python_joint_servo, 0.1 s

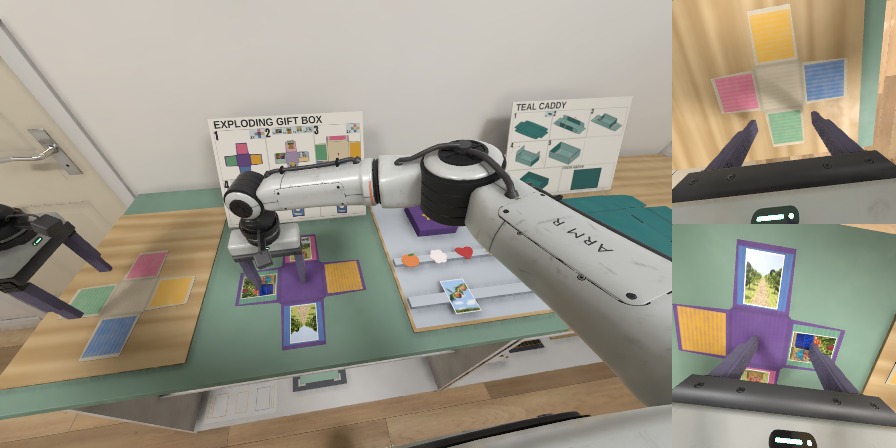R joints 87 -4 -103 68 92 -78 -106, 469 64 15, 1 -2 -100, 3 100 -2, 94. L joints 86 65 -93 78 90 -83 -79, 495 464 54, 0 0 -100, -100 4 0, 100. Torso joints 385. Base. Head -10 45. Camera 150 -14 506, 70 -12 -71, -17 -98 0
right.servo_j([1.524, -0.067, -1.800, 1.187, 1.598, -1.365, -1.850])
right.gripper.move(0.094)
left.servo_j([1.502, 1.129, -1.625, 1.358, 1.567, -1.450, -1.377])
left.gripper.move(0.100)
torso.move(0.385)
base.move(0.000, 0.000, 0.000)
head.move(-0.175, 0.786)

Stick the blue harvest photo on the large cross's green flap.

right.servo_j([1.529, -0.069, -1.796, 1.186, 1.600, -1.374, -1.849])
left.servo_j([1.492, 1.127, -1.625, 1.354, 1.565, -1.440, -1.378])
